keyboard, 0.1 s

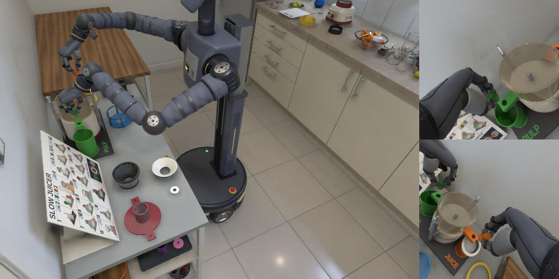R -610 666 1136, -5 100 -5, -70 -7 -71, 8, tips 14 31 124, 24 55 125, 6 54 125, -10 43 56, -22 41 51. L -550 733 916, -9 100 -2, 98 9 20, 8, tips 16 -34 124, 24 -57 125, 7 -57 124, -11 -43 56, -22 -42 51. Base. Camera 1718, 3 69 72, 100 -4 0

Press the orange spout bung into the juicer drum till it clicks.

R> a9 f17 s7 e1 x8 L> w1 x8
